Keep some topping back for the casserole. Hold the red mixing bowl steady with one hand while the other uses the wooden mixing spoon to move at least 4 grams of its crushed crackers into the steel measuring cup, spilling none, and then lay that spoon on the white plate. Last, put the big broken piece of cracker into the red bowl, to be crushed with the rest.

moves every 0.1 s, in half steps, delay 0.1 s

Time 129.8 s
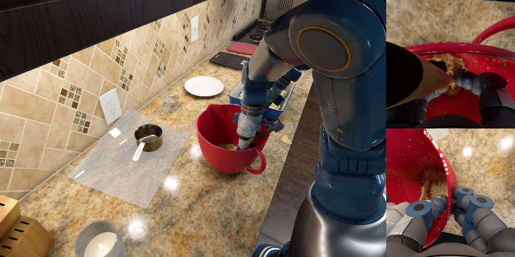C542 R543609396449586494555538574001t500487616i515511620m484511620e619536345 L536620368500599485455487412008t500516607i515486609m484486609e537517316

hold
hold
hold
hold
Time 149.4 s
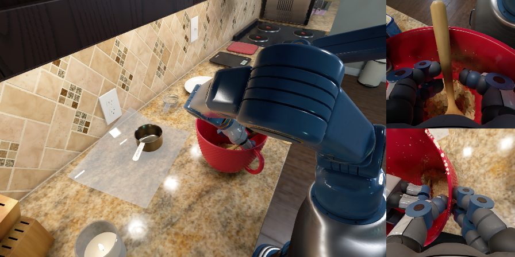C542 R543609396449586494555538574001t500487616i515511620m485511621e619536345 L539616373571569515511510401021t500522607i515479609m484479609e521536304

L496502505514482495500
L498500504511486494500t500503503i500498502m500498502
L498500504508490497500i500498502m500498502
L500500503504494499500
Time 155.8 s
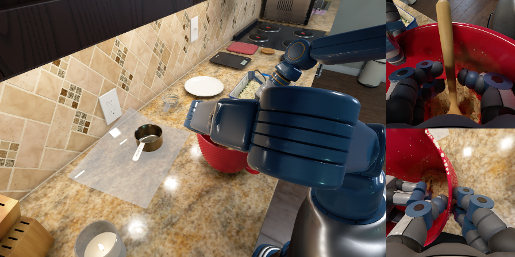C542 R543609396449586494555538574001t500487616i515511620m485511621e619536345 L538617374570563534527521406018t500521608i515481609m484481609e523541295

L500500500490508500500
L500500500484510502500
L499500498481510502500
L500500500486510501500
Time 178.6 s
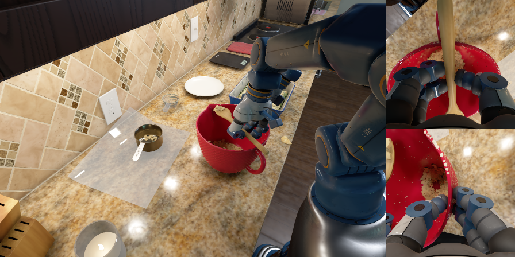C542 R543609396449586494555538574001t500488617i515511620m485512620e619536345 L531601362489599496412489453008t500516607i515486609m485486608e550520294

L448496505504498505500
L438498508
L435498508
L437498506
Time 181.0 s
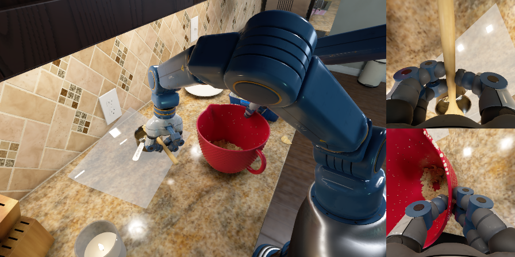C542 R543609396449586494555538574001t500488616i515511620m485512620e619536345 L473621369493599485414486451008t500516607i515486608m485486608e519532320

L494480505469502493500
L495474506467504493500
L495474506464504493500
L495478506465506497500
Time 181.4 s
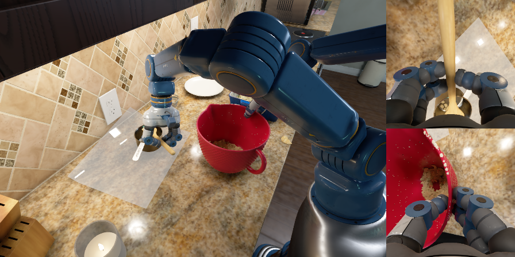C542 R543609396449586494555538574001t500488616i515511620m485512620e619536345 L472617370497593462412480458008t500516607i515486608m485486608e515535331

L493482508467510503500
L492484509469514509500
L492486509469516512500
L492488509470518513500
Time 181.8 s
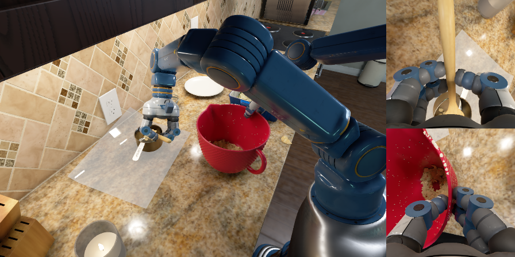C542 R543609396449586494555538574001t500488616i515511620m485512620e619536345 L470613372490580441410468471008t500516607i515486608m485486608e513538342

L492490509471518512500
L493490508475516510500
L495490506477514510500
L496492505482512509500
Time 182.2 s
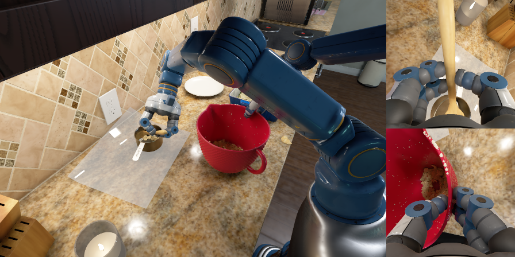C542 R543609396449586494555538574001t500488616i515511620m485512620e619536345 L469611374476565428410456491008t500516607i515486608m485486608e512541350

L496494505485510507500
L497496502488506504500
L497498502492504503500
L498498501495504504500
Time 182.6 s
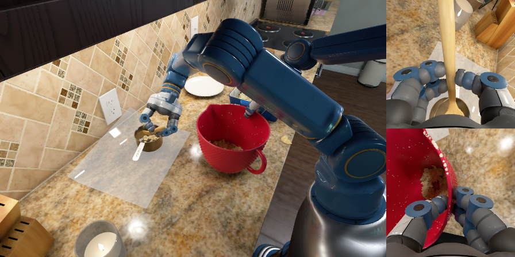C542 R543609396449586494555538574001t500488616i515511620m485512620e619536345 L468610375468556423412452501008t500516607i515486608m485486608e512543354

L500498500498502501500
hold
hold
hold
L503500498507496499500
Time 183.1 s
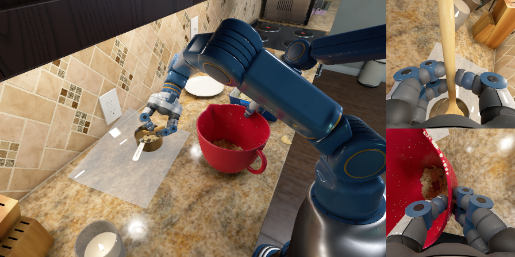C542 R543609396449586494555538574001t500488616i515511620m485512620e619536345 L468610375467554423413451503008t500516607i515486608m485486608e512543354

L505498494515492496500
L508496491524488494500
L510496490529486492500
L511496489531486491500
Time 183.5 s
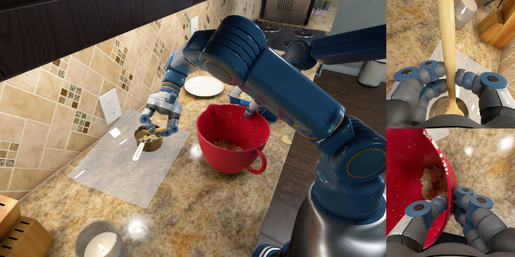C542 R543609396449586494555538574001t500488616i515511620m485512620e619536345 L469609374472563427412453493008t500516607i515486608m485486608e513540351

L511496489532486493500
L513494490534486494500
L513490490534488494500
L514484489535490496500
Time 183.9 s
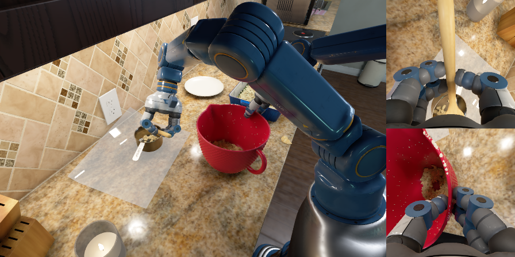C542 R543609396449586494555538574001t500488616i515511620m485512620e619536345 L471608371483580443411462474008t500516607i515486608m485486608e517533342

L517480489537492499500
L521476488537496502500
L527474489535498503500e564448458
L544472488532492503500e564454452
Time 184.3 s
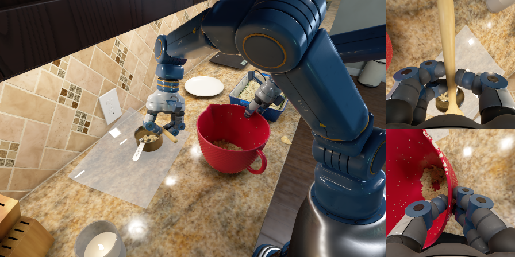C542 R543609396449586494555538574001t500488616i515511620m485512620e619536345 L475604369487593466413473460008t500516607i515486608m485486608e526523332

Rt500505497m501496498 L566474487527486499500e556468436
L584478488516480495500e546480439
L597484491505476491500
L602488494501476489500
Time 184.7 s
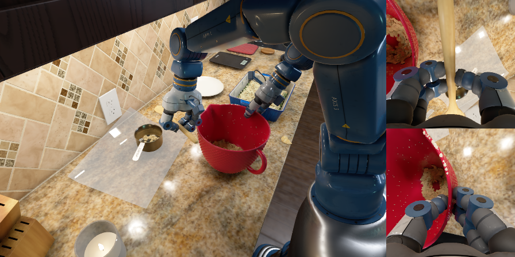C542 R543609396449586494555538574001t500487616i515511620m485512620e619536345 L489599367489598484417482447008t500516607i515486608m485486608e539515320

L603488493501476489500
L602486491501476489500
L602486491500476487500
L602488491499474486500
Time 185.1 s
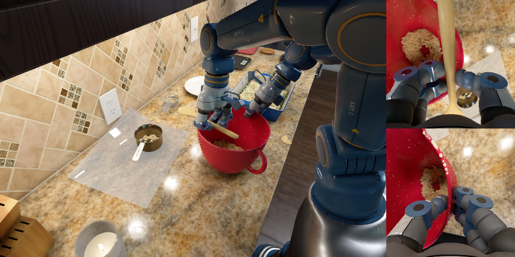C542 R543609396449586494555538574001t500487616i515511620m485512620e619536345 L511596366499599484426488433008t500516607i515486608m485486608e546514311

L598488492497476487500
L579492491491480482500
L557496491483486472500
L531500494478494469500
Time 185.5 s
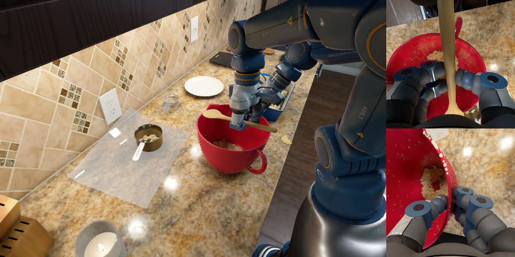C542 R544609396449586494555538574001t500487616i515511620m485512620e619536345 L532594364512598482438493422008t500516607i515486608m485486608e550514306

L512504496477500470500
L504504495475502471500
L501504494476502473500
L501508494476502473500
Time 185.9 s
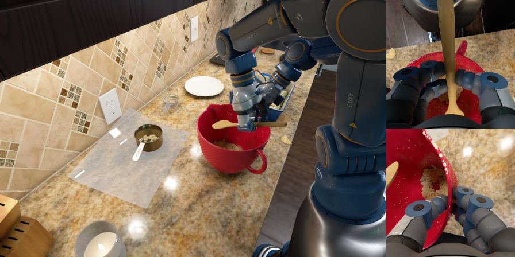C542 R543609396449586494555538574001t500487616i515511620m485512620e619536345 L536595363533588466438494422008t500516607i515486608m485486608e546512319

L499510493476502473500
L498514494476504473500
L498516494478504474500
L498510497486502485500
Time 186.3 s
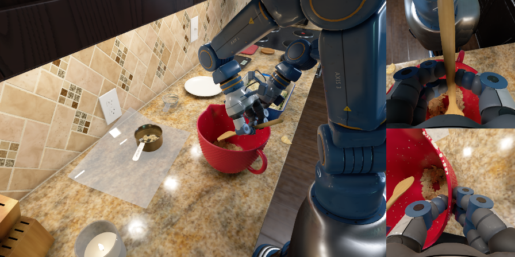C542 R543609396449586494555538574001t500488616i515511620m485512620e619536345 L536598362550572451435493424008t500516607i515486608m485486608e546511341

hold
L500500497
hold
hold
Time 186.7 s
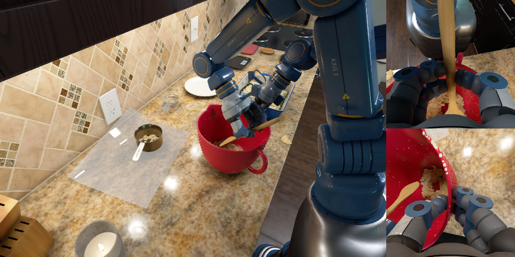C542 R543609396449586494555538574001t500487616i515511620m485512620e619536345 L536599362554565446434493425008t500516607i515486608m485486608e549511353

hold
Rm499496499 L498510497490504490500
L497520492478506479500e529544645
L498528497475506474500
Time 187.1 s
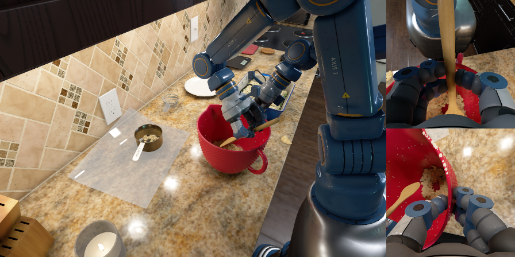C542 R543609396449586494555538574001t500487616i515511620m485512620e619536345 L536600361555562444433493426008t500516607i515486608m485486608e551513360

L495528496478506474500
L495528494486504483500
L496528498495500494500
L497526502499500498500
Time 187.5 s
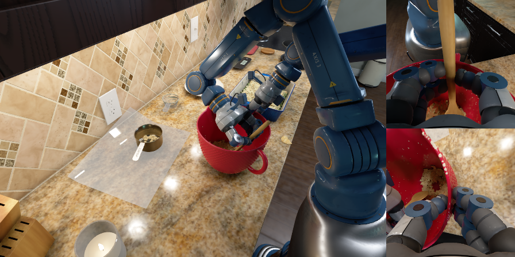C542 R543609396449586494555538574001t500487616i515510620m485512621e619536345 L535606361562542433429493430008t500516607i515486608m485486608e552526385

L495524504501500502500
L499520506509500511500
L505518509516500523500
L503518513518500526500
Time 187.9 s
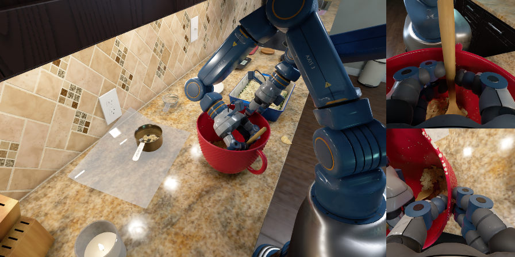C542 R543609396449586494555538574001t500487616i515510620m485511621e619536345 L534612362561544434429493430008t500516607i515486608m485486608e551529388

L498518517516500523500
L492516519515500519500
L489514521514500517500e511488489
L487512523512500516500e511494494
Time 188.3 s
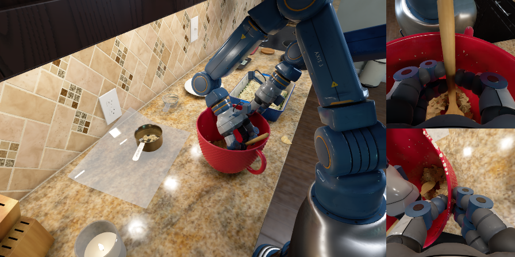C542 R543609396449586494555538574001t500487616i515510620m485511621e619536345 L534616365551562441431489429008t500516607i515486608m485486608e554523382

L489510521511500514500i499506497m499506497e505492491
L490502513513498513500e499480473
L492492506515494513500
L494484499519492515500
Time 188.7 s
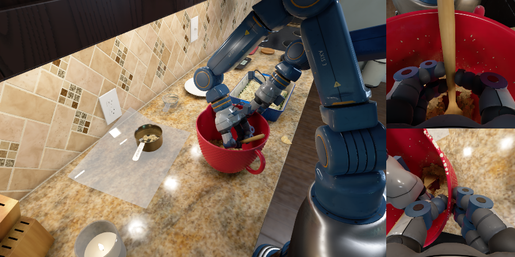C542 R543609396449586494555538574001t500487616i515511620m485511621e619536345 L531617369544572447432488427008t500516607i515486608m484486608e555520379

L498480497522492516500
L498480497521494514500
L499482498520494512500
L500484497518496514500
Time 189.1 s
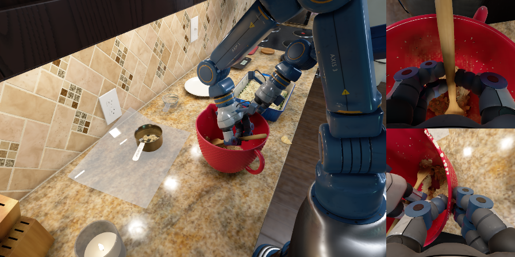C542 R543609396449586494555538574001t500487616i515511620m485511621e619536345 L530614369538584462438493422008t500516607i514486609m484486609e550512356

L502482496518498516500
L503480498515498519500
L505480496513500520500
L512482493511500517500
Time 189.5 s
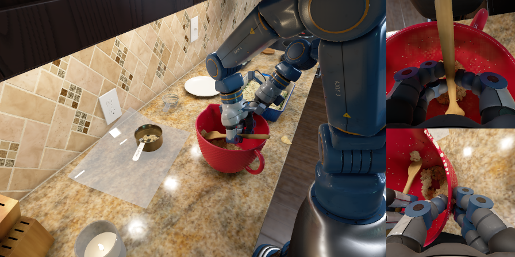C542 R543609396449586494555538574001t500487616i515511620m485511621e619536345 L531610368528592474440496420008t500516607i514485609m484486608e543512328

L521482488510500513500i501507495
L521484488507500509500
L517488492506500508500
L509494495
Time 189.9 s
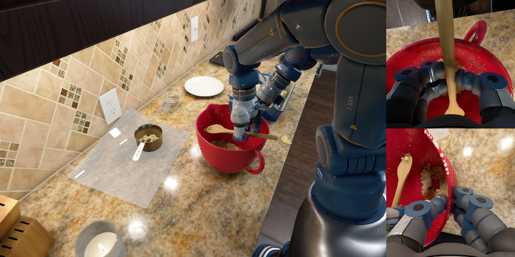C542 R543609396449586494555538574001t500487616i515511620m485511621e619536345 L534606366517597482441495420008t500516607i515486608m484486608e546513314

hold
hold
hold
hold
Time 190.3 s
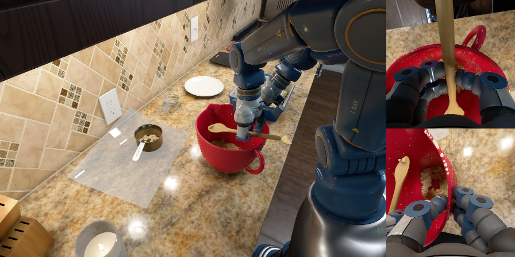C542 R543609396449586494555538574001t500487616i515511620m485511621e619536345 L535605366516597483441495420008t500516607i515486608m484486608e547513312

Ri499496498m501496498
L502500499498500497500i500506496m500506495
L502498499494502492500
L503494498488502484500
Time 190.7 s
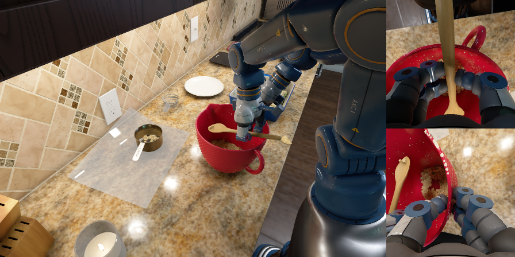C542 R543609396449586494555538574001t500487616i515511620m485511620e619536345 L536605366517597482441495420008t500516607i515486608m484486608e547513312

L505492496483504478500
L506492495479504473500
L506492495478504472500
L505492496478506472500
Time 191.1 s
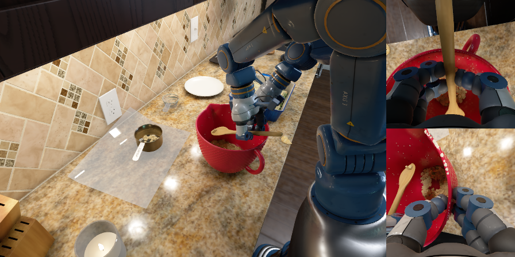C542 R543609396449586494555538574001t500487616i515511620m485511620e619536345 L536604365531590470438495422008t500516607i515486608m484486608e544512321

L505496496475506471500
L506502498475506471500
L504504499478506474500
L504506499479506476500e557520661
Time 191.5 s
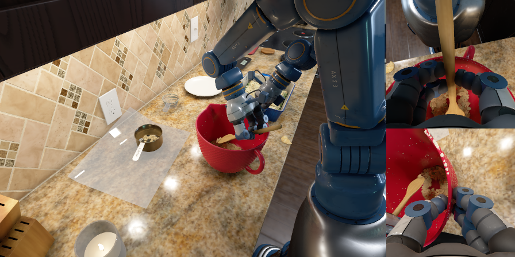C542 R543609396449586494555538574001t500487616i515511620m485511620e619536345 L538603364548574453433496425008t500516607i515486608m484486608e546511344

L504510499478508474500
L503514500479508476500
L498520501486504485500
L497526500495500494500
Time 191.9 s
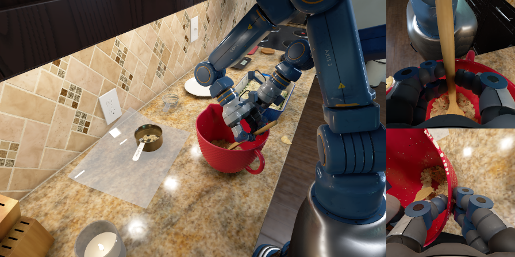C542 R543609396449586494555538574001t500487616i515511620m485511620e619536345 L538606364557556440429497430008t500516607i515486608m484486608e555519376

L496526501499500498500
L495522504501500502500
L496520505510500510500
L494520505518500519500
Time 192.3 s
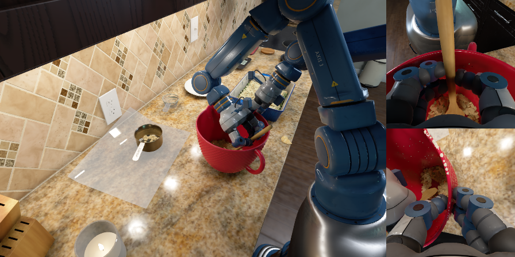C542 R543609396449586494555538574001t500487616i515511620m485511620e619536345 L537611365559553438429497430007t500516607i515486608m484486608e555525384

L491518507519500521500
L486516511516500521500
L483514514514500517500
L483512514513500513500
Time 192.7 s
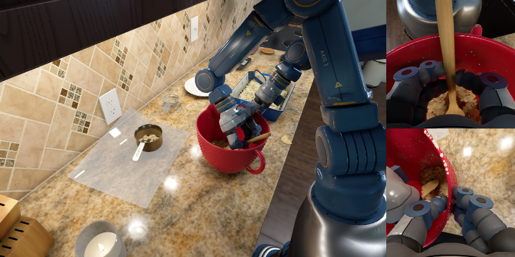C542 R543609396449586494555538574001t500487616i515511620m485511620e619536345 L535615367550568446429496429007t500516607i515486608m484486608e555520378

L484510515510500513500
L485504514510500513500
Ri500496498m499496498 L489494509513500513500
L494486502515500516500
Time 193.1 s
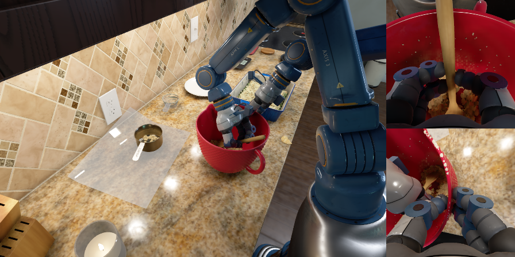C542 R543609396449586494555538574001t500487616i515511620m485511620e619536345 L532617370543576452430494429008t500516607i515486608m484486608e555518374

L499482498515500519500
L500484497514500517500
L499486498515500516500
L498484501515500516500e450508374
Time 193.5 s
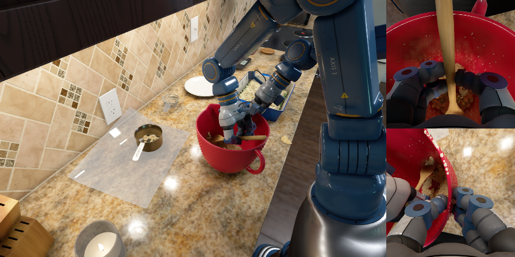C542 R543609396449586494555538574001t500487616i515511620m485511620e619536345 L531614370532586461431493428007t500516607i515486608m484486608e548511351

L500480500516500518500e474508398
L503480498515500519500e495506418
L503482498514500517500
L505482496515500516500t500492495i501507496m500506497
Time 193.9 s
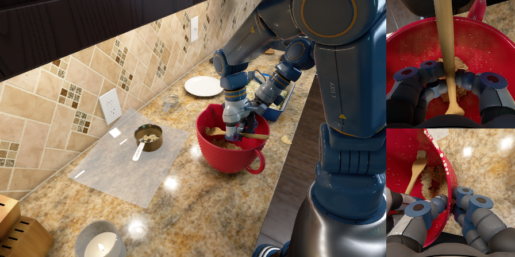C542 R543609396449586494555538574001t500487616i515511620m485511620e619536345 L531610370520594472431493428007t500516607i515486608m484486608e542513328

L511482489513500513500
L519484482509500511500
L521486484506500508500
L514490489505500506500
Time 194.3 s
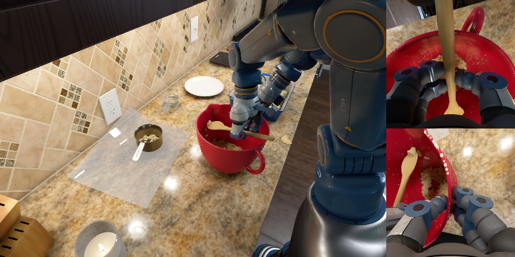C542 R543609396449586494555538574001t500487616i515511620m485511620e619536345 L534607368510598481432492427007t500516607i515486608m484486608e544514314

L505494494
L502498499
hold
hold
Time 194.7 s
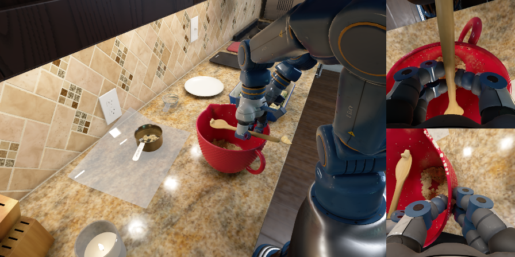C542 R543609396449586494555538574001t500487616i515511620m485511620e619536345 L535605366507598483432492427007t500516607i515486608m484486608e545515309

hold
hold
L502500499495500494500
L503500498489500486500
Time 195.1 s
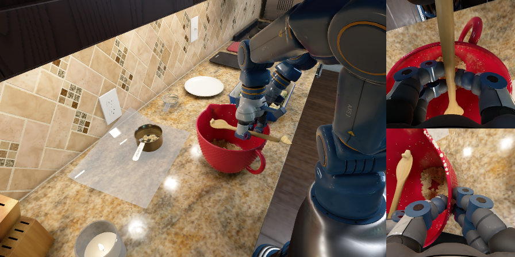C542 R543609396449586494555538574001t500487616i515511620m485511620e619536345 L536605367507598483432492427007t500516607i515486608m484486608e545515309

L505500496482498481500
L505498496479498476500
L505500496476498473500
L505502496476500473500
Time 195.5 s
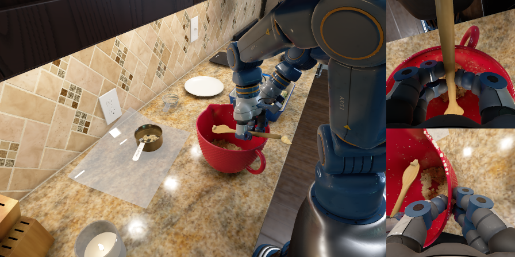C542 R543609396449586494555538574001t500487616i515511620m485511620e619536345 L536605366521593471432493427007t500516607i515486608m484486608e543514318

L505506496473500472500
L503510498473498472500
L503512500480498478500
L502508499484500482500
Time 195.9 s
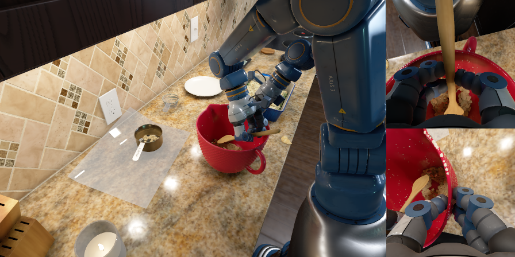C542 R543609396449586494555538574001t500487616i515511620m485511620e619536345 L537607365540579454431493428007t500516607i515486608m484486608e544512340

L499510498486500485500
L497520502490500487500
L495528504493500491500
L491528502498500497500
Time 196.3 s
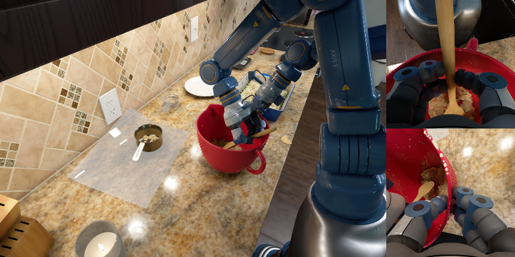C542 R544609396449586494555538574001t500487616i515511620m484511620e619536345 L537610366549569447431494428007t500516607i515486608m484486608e557515370

L493524501501500502500
L497518502505500506500
Ri501497499m501495498 L497510502506500508500
L498504501
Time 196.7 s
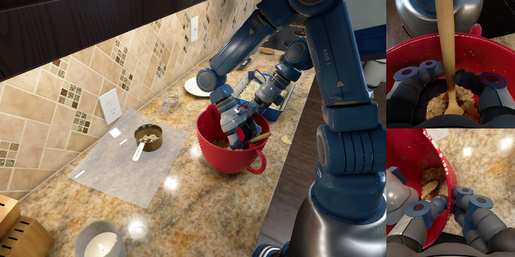C542 R543609396449586494555538574001t500487616i515510620m484511620e619536345 L536615366549569447431494428007t500516607i515486608m484486608e557519378

hold
L500500500
hold
hold
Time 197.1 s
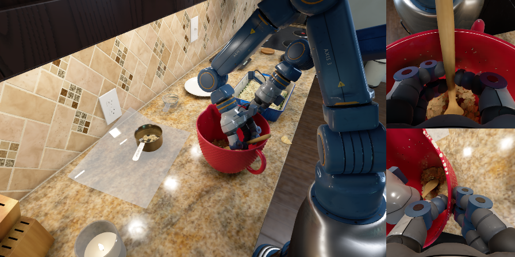C542 R543609396449586494555538574001t500487616i515510620m485511621e619536345 L536616366548571448431494428007t500516607i515486608m484486608e557519377

Lt500495497i500504498m500504498
Lt500499500i500501500m500501500
Lt500501500i500499500m500499500
Lt500501499i500499499
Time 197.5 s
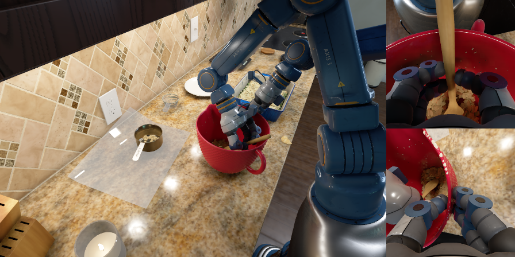C542 R543609396449586494555538574001t500487616i515510620m485511621e619536345 L536616366548571448431494428008t500516608i515485609m484486609e557519377

Lt500502499i500498499m500498499
Lt500502499i500498499m500498499
Li500498500m500498500
hold
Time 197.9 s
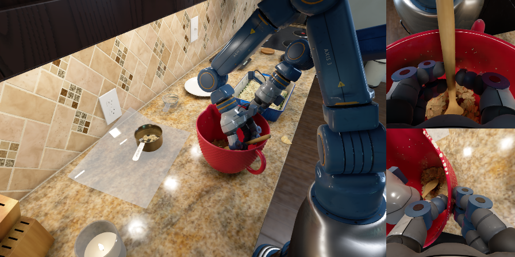C542 R543609396449586494555538574001t500487616i515510620m485511621e619536345 L536616366548571448431494428013t500519607i515484608m484484608e557519377

hold
Lt500501501i500499501m500498501
Li500499501
hold
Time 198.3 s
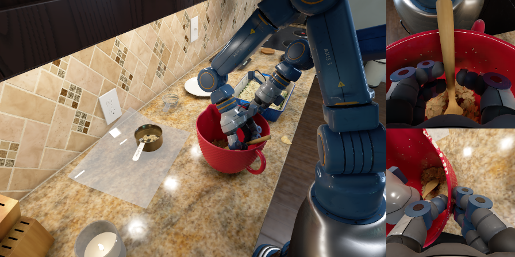C542 R543609396449586494555538574001t500487616i515510620m485511621e619536345 L536616366548571448431494428015t500519607i515482609m484482608e557519377

L500500500500498497500
L498500501502492493500i500499500
L498500501504488489500
L498500501505482484500
